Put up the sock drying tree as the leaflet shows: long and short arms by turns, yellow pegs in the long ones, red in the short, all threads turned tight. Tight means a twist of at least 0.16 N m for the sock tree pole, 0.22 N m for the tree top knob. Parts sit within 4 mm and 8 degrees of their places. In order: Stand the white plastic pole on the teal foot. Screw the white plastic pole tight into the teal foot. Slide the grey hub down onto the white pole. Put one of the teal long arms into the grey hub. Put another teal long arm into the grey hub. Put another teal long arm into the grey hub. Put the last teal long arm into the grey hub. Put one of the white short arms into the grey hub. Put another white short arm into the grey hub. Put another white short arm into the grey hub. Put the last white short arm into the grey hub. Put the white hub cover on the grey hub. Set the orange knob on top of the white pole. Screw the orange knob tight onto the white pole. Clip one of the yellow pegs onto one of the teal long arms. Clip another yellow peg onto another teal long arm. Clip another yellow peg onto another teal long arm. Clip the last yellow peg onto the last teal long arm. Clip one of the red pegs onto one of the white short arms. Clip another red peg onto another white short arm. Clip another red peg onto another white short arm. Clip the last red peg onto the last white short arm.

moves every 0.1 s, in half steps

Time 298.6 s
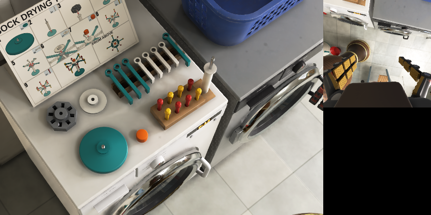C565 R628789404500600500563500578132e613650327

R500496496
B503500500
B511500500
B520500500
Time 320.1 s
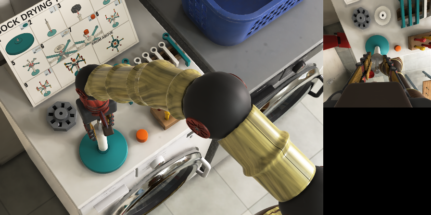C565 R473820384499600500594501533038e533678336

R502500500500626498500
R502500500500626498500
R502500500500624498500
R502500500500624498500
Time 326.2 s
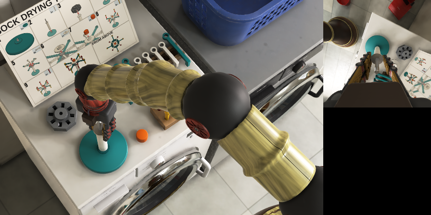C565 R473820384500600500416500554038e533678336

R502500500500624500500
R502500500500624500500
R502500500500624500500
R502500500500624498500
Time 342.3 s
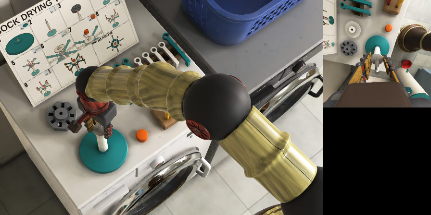C565 R473821384499600501578501437037e533679336

R502498498498536498500
R502498500498528498500
R502496500500496500500
hold
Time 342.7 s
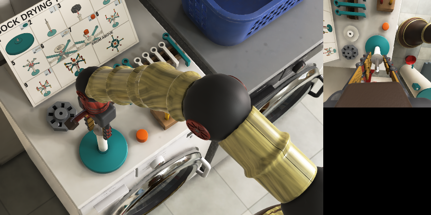C565 R473821384499600501572501430037e533679336

R502496500500490500500
hold
hold
R502496498498510500500
R502496498498520498500
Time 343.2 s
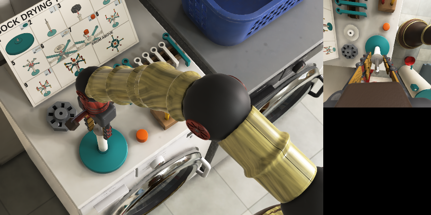C565 R473821384499600501572501431037e533679336

R502496498498518498500
hold
hold
R502496500498502498515
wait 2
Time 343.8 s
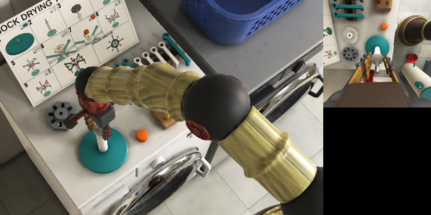C565 R473821384500600501566501425037e533679335

hold
hold
hold
hold
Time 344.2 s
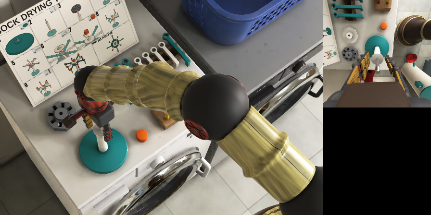C565 R473821384500600500566500424053e533679336

hold
R504494498
R504476500
R504454500
R502428500
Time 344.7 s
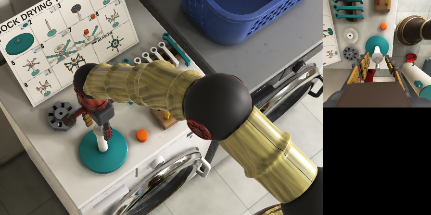C565 R473817384500600500565500424053e534677335

R504414498
R500406504500494500500
R493412510498484500500
R476432522498462500500
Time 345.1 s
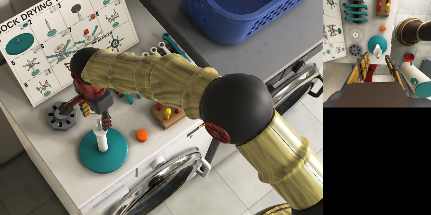C565 R472799384500600500569500428053e539668330

R460460533498438500500
R445494544500418500500
R438522550500406500500
R438548552500400500500
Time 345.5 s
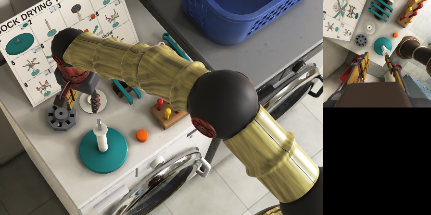C565 R462796393500600500597500474053e533675335

R438566552500400502500
R445586546500404502500
R449598544500412502500
R453608539502422502500
